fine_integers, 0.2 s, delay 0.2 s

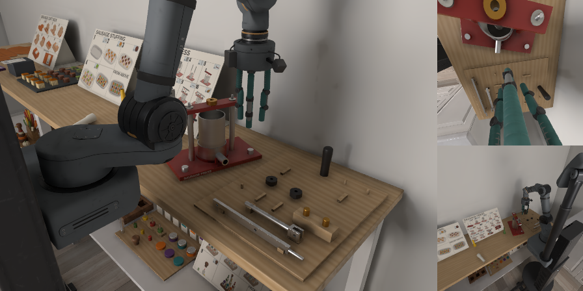R 495 -84 186, -1 1 -100, 83 56 0, 50. Base. Camera -152 -612 546, 62 62 -47, 71 -71 0
49519,-8366,18645,-14763,-27654,-33,5040,0,0,0

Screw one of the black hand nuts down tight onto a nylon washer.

49834,-14654,11087,-15714,-27226,26,5041,-1,9,0
